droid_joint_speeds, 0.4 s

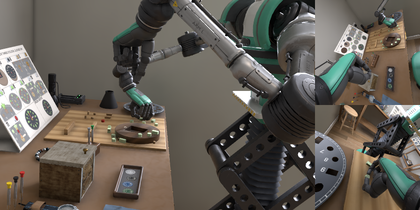R joints 59 54 -78 81 100 -95 -134, 378 -295 788, 1 1 -100, -92 38 0, 4, tips 18 33 106, 18 59 108, 7 45 63, -10 43 56, -22 42 51. L joints 26 58 -1 124 87 -89 -15, 402 234 1062, 0 0 -100, -57 82 0, 0, tips 14 -41 123, 18 -52 126, 6 -44 68, -10 -42 60, -21 -40 54. Torso joints 291. Base. Camera 386 1011 1206, -5 -97 -26, -99 3 10

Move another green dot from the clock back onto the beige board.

[0.02, 0.03, 0.02, 0.05, 0.01, -0.03, 0.03, 0.86, 0.000, -0.010, 0.002, -0.003, 0.019, 0.000, 0.000, -0.003, 0.013, 0.000, -0.006, 0.010, -0.001, 0.000, 0.008, 0.00, 0.00, 0.00, 0.00, 0.00, 0.00, 0.00, 1.00, 0.000, 0.000, 0.000, 0.000, 0.000, 0.000, 0.000, 0.000, 0.000, 0.000, 0.000, 0.000, 0.000, 0.000, 0.000, 0.000, 0.000, 0.000, 0.000]
